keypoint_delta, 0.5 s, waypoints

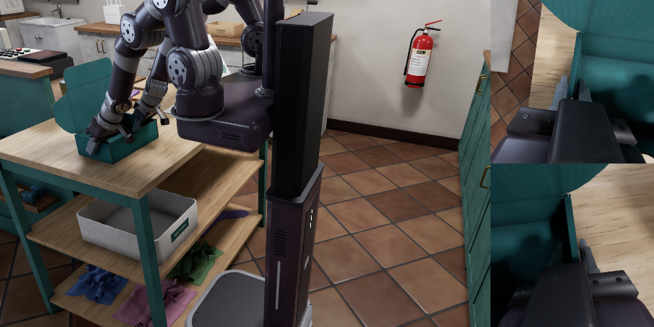R -405 575 1320, -46 83 33, 43 -12 89, 29. L -504 562 1113, -55 82 16, 46 14 88, 20. Base. Camera 602, 0 49 87, 100 0 0

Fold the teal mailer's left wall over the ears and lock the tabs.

R502508501496497501496497501 L500510496491497493498498505 B500500500
